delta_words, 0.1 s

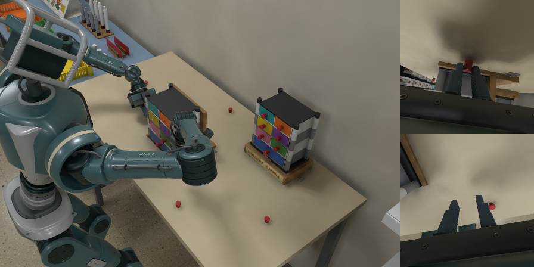R -34 990 945, 0 100 0, 60 0 -80, 32. L -181 1063 1295, 41 70 -59, 82 0 57, 16. Base. Camera 1088, 1 66 75, 100 -2 0

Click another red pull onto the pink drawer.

R right 0 tipaway 0 L up 19 close 16 B500500500
